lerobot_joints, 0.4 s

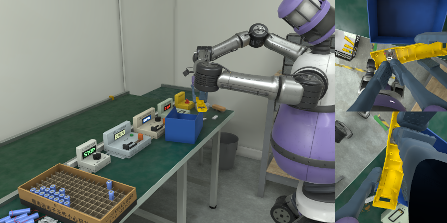R joints 114 1 -128 66 -39 66 104, 551 4 188, -9 18 -98, 86 51 1, 36. L joints 97 20 -88 86 95 -95 -82, 512 67 227, 2 0 -100, 51 -86 1, 0. Torso joints 191. Camera -46 1327 664, 48 -80 -35, -86 -51 -1
{"right_j1.pos": 114.0, "right_j2.pos": 1.4, "right_j3.pos": -128.4, "right_j4.pos": 66.0, "right_j5.pos": -38.7, "right_j6.pos": 65.9, "right_j7.pos": 103.9, "right_grip.pos": 36, "left_j1.pos": 96.7, "left_j2.pos": 19.6, "left_j3.pos": -87.7, "left_j4.pos": 86.3, "left_j5.pos": 94.9, "left_j6.pos": -94.6, "left_j7.pos": -82.1, "left_grip.pos": 0, "t1.pos": 191.0}

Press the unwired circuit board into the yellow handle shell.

{"right_j1.pos": 114.0, "right_j2.pos": 1.4, "right_j3.pos": -128.4, "right_j4.pos": 65.9, "right_j5.pos": -38.7, "right_j6.pos": 65.9, "right_j7.pos": 103.9, "right_grip.pos": 26, "left_j1.pos": 99.2, "left_j2.pos": 24.8, "left_j3.pos": -87.2, "left_j4.pos": 90.6, "left_j5.pos": 97.3, "left_j6.pos": -96.2, "left_j7.pos": -82.7, "left_grip.pos": 0, "t1.pos": 191.2}
